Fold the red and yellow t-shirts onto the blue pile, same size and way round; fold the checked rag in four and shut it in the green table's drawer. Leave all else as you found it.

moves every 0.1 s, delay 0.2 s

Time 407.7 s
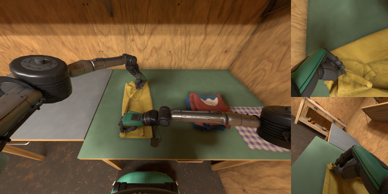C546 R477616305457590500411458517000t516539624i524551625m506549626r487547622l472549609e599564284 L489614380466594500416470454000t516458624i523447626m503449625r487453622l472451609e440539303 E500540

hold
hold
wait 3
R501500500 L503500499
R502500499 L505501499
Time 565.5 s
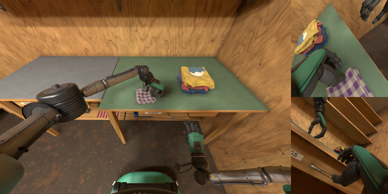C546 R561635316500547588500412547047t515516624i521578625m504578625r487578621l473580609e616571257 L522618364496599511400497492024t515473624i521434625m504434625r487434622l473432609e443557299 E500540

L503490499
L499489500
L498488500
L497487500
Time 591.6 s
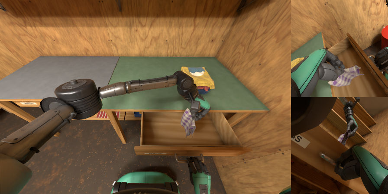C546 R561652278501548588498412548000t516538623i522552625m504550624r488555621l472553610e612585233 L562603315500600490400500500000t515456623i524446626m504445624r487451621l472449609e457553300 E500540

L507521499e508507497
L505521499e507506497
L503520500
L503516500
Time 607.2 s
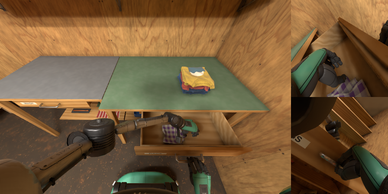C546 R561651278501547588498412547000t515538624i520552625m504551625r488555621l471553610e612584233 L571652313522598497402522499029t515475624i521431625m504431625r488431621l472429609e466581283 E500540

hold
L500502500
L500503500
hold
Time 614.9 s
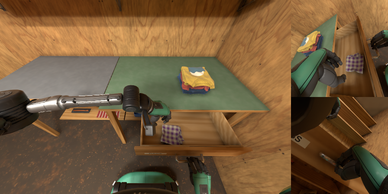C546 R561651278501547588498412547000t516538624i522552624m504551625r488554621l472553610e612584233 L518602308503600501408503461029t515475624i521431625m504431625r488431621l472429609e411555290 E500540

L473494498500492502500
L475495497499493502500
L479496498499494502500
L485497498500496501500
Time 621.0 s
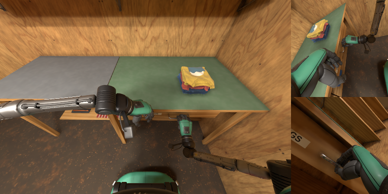C546 R561651343502547588498412548000t515538624i521551624m504550625r487553621l472553610e604586255 L501599307500600500416500446029t515475624i521431625m504431625r488431621l472429609e396550279 E500540

R499499505i499494497
R499500507
R499500506r501497499
R499499505
hold
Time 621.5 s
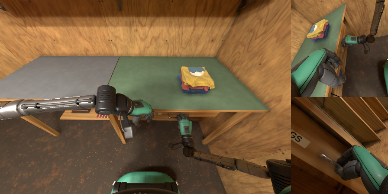C546 R561651343502548588498412548000t515538624i521551624m504550625r487553621l472553610e603587255 L501599307500600500416500446029t515475624i521431625m504431625r488431621l472429609e396550279 E500540

Rt504525489
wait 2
R499500503i500495498
R499500505
R499499506
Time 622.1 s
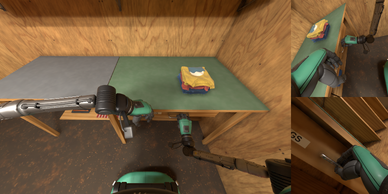C546 R561651344502548588498412548000t515538624i521551624m504550625r488553621l472553610e603587255 L501599307500600500416500446029t515475624i521431625m504431625r488431621l472429609e396550279 E500540

hold
R499499505t503525489m500495496r500498499
hold
Ri499496499
hold
Rt502519492i500498499m500498498r500499500l502496498
Rt501507498i500499499m500499500r500499500l501498499
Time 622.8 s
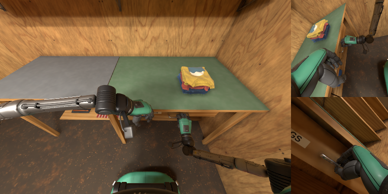C546 R561651345502548588498412548000t516538624i521550624m504548623r488552621l472553610e603587256 L501599307500600500416500446029t515475624i521431625m504431625r488431621l472429609e396550279 E500540

R499499503t500499500i500501500m500501500r500501500l500501500
R499499502t500498500i500502500m500502500r500502500l500501500
Rt500498500i500503500m500503500r500503500l500502500
Rt500498500i501503500m500503501r500504500l500502500
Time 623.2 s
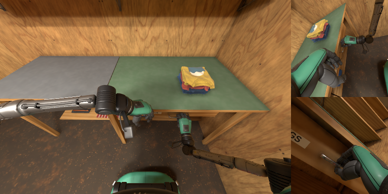C546 R561651345501548588499412548000t515536624i521550624m504548623r488552621l472554610e603587255 L501599307500600500416500446029t515475624i521431625m504431625r488431621l472429609e396550279 E500540

Rt500495500i501507501m500508501r500507500l500505500
R500500499500500501500t500489500i500513501m500515502r500509500l500515500
Rt500486500i500517501m500519501r500513501l499517500
R500500500t500490501i499514501m500515502r500510501l500513500
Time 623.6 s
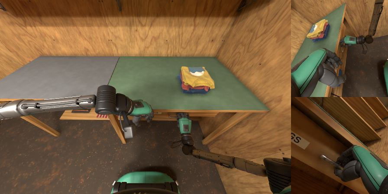C546 R561651346500547588500412547008t515532624i522556624m504554623r488558621l472558610e603587256 L501599307500600500416500446029t515475624i521431625m504431625r488431621l472429609e396550279 E500540

Rm500509501r500510501l501507499e500498504
Rt500499500
Ri500502500
Ri500503500l500501500
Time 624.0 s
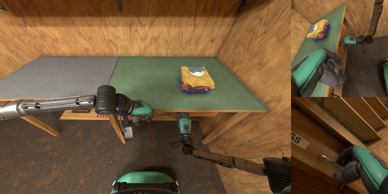C546 R561651345500547588500412547036t515520625i521571625m504572625r488572622l472574609e603587256 L501599307500600500416500446029t515475624i521431625m504431625r488431621l472429609e396550279 E500540

hold
R500499500m500501500
Ri500503501
R500500499
R500500499
R500500499
R500499499i501502500
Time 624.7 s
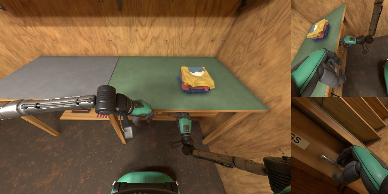C546 R561651345500547588500412547037t515521624i521573625m504573625r488574622l473576609e603586256 L501599307500600500416500446029t515475624i521431625m504431625r488431621l472429609e396550279 E500540

hold
R500500499i500500499
R500500498i500499500
hold
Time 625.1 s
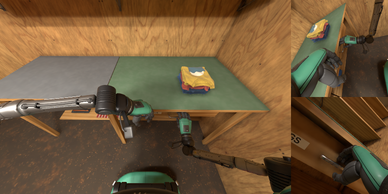C546 R561651345500547588500412547038t515521624i522575626m504573625r488574622l473576609e603586256 L501599307500600500416500446029t515475624i521431625m504431625r488431621l472429609e396550279 E500540

Ri500499500
R500500499
R500500498
hold
hold
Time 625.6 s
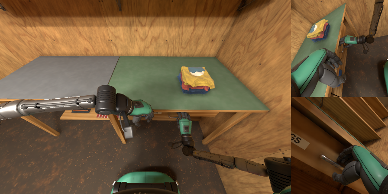C546 R561651344500547588500412547037t515521624i521573625m504573625r488574622l473576609e603586256 L501599307500600500416500446029t515475624i521431625m504431625r488431621l472429609e396550279 E500540

hold
R500498497
R500496494
R500495490
R500494488
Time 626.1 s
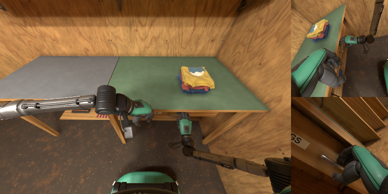C546 R561651343500547588500412547037t515521624i521573625m504573625r488574622l473576609e603586256 L501599307500600500416500446029t515475624i521431625m504431625r488431621l472429609e396550279 E500540

R500493486
R500492486
R500492486
R500493487
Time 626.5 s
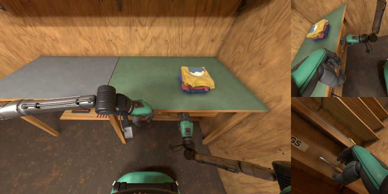C546 R561649339500548588500412548037t515521624i521573625m504573625r488574622l473576609e607584253 L501599307500600500416500446029t515475624i521431625m504431625r488431621l472429609e396550279 E500540

R500494490
R500495493
R500497496
hold
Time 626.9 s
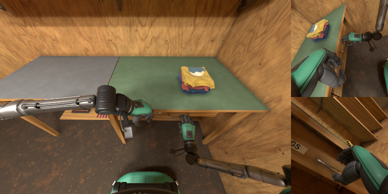C546 R561646334500548588500412548037t515521624i521573625m504573625r488574622l473576609e610583251 L501599307500600500416500446029t515475624i521431625m504431625r488431621l472429609e396550279 E500540

hold
hold
R500499498t500494500i500506500m500506500r500506500l500506500 Lt500506500i500494500m500494500r500493500l500494500
R500498495t500488500i500512500m500511500r500511500l500511500 Lt500512500i500488500m500488500r500488500l501491500
R500496492499500500500t500484500i500516500m500516500r500514500l500514499 Lt500516500i500484500m500485500r500487501l500484500
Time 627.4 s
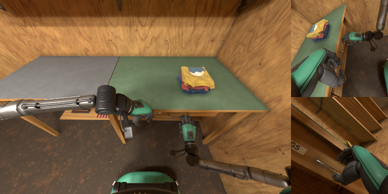C546 R561645333500547588500412547038t515521624i521573625m504573625r488574622l473576609e610582250 L501599307500600500416500446030t515476624i521431625m504431625r488431621l472428609e396550279 E500540

R500495490t500482500i500517500m500517500r500516500l500514498 Lt500518500i500483500m500483500r500485501l500486499
R500494489498500500500t500482500i500517500m500517500r500518500l500513496 Lt500518500i500483500m500482500r500484500l500486497
R500494489498500500500t500485499i500513500m500517500r500515500l499512495 Lt500517500i500486501m500482500r500481499l500488495
R501494489498500500500t500490498l499509496 Lt500514499i500486499m500485500r500483499l500488495
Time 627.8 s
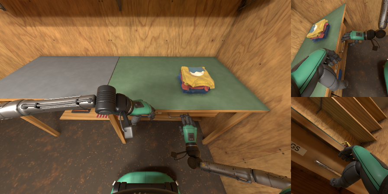C546 R561644329500548588500412548076t515501625i521593626m504593626r488592622l473594607e612581249 L501599307500600500416500446068t515494624i521411625m504412626r488413623l472411609e396550279 E500540

R500494488i500504499r500506499 Lt500509498
R501493488499500500500 Lt500504499l499494497
R501493489498500500500 Ll499496498
R501493489
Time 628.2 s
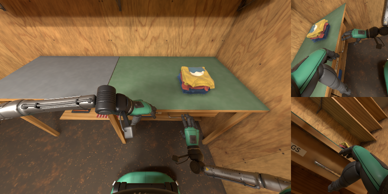C546 R561641324500551586500414551096t515489623i521603625m504606626r488605622l472603603e615578247 L501599307500600500416500446096t515511623i521396625m504394626r487393622l473399604e396550279 E500540

R500493489499500500500
R501493489499500500500
R501493489498500500500
R501493489498500500500
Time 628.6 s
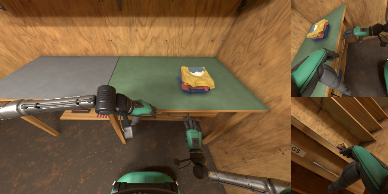C546 R562638320500553585500415553096t515488623i522605624m504607626r488607621l472603603e617576244 L501599307500600500416500446096t515512623i521396625m504394626r487393622l472396602e396550279 E500540

R501493489497500500500
R502493490497500500500
R502492490496500500500
R503492490496500500500
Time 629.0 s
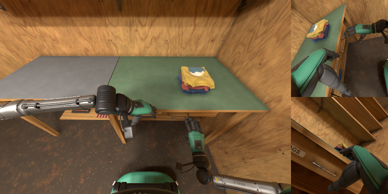C546 R562636315501556583500417556096t515488623i522605624m504607626r488607621l472603603e620572242 L501599307500600500416500446096t515512623i521396625m504394626r487393622l472396602e396550279 E500540

R503491490496499500500
R504492490496500500500
R504492491496500500500
R504492491496500500500
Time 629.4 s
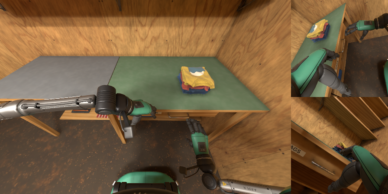C546 R563632311500560580500420560096t515488623i522605624m504607626r488607621l472603603e623567240 L501599307500600500416500446096t515512623i521396625m504394626r487393622l472396602e396550279 E500540

R504492492496500500500
R503494493497500500500
R502496496498500500500
R502498498
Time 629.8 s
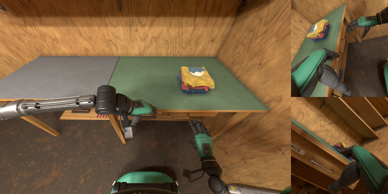C546 R565630307500565576500424565096t515488623i522605624m504607626r488607621l472603603e626562238 L501599307500600500416500446096t515512623i521396625m504394626r487393622l472396602e396550279 E500540

hold
R500499500
hold
hold
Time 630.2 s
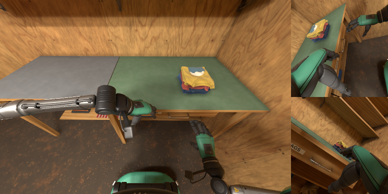C546 R566629306501566575500425566096t515488623i522605624m504607626r488607621l472603603e627560238 L501599307500600500416500446096t515512623i521396625m504394626r487393622l472396602e396550279 E500540

hold
hold
hold
hold
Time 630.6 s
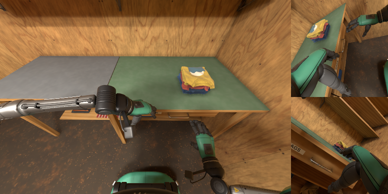C546 R566629306501566575500425566096t515488623i522605624m504607626r488607621l472603603e627560238 L501599307500600500416500446096t515512623i521396625m504394626r487393622l472396602e396550279 E500540

hold
hold
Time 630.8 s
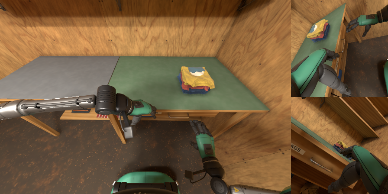C546 R566629306501566575500425566096t515488623i522605624m504607626r488607621l472603603e627560238 L501599307500600500416500446096t515512623i521396625m504394626r487393622l472396602e396550279 E500540

hold
hold
hold
hold
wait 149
done
